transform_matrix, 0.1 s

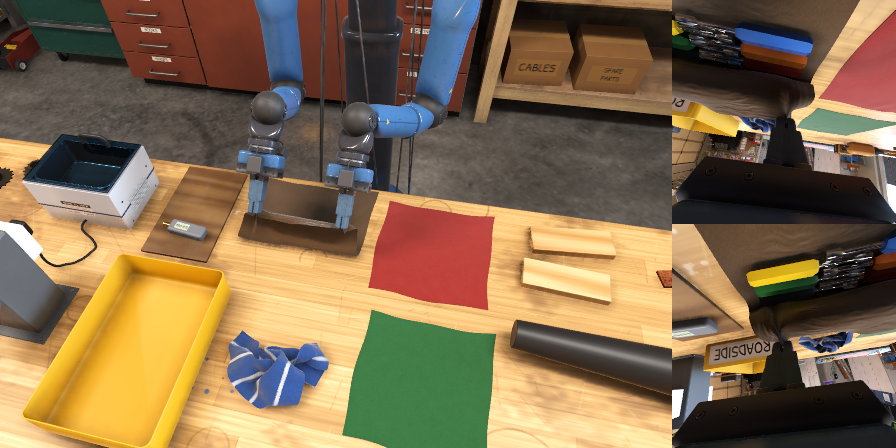R 521 -193 987, 72 -7 -69, 9 100 0, 2. L 539 9 987, 72 -7 -68, 10 100 0, 2. Camera 1181 131 1799, -61 -13 -78, -16 99 -4
right matrix: -0.686 0.094 0.721 0.521 0.064 0.996 -0.069 -0.193 -0.725 -0.001 -0.689 0.987; gripper: 0.002
left matrix: -0.682 0.097 0.725 0.539 0.063 0.995 -0.074 0.009 -0.729 -0.004 -0.685 0.987; gripper: 0.002

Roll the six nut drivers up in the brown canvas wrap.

right matrix: -0.645 0.094 0.759 0.507 0.057 0.996 -0.076 -0.194 -0.762 -0.006 -0.647 0.979; gripper: 0.000
left matrix: -0.643 0.093 0.760 0.527 0.060 0.996 -0.071 0.011 -0.763 0.000 -0.646 0.979; gripper: 0.000
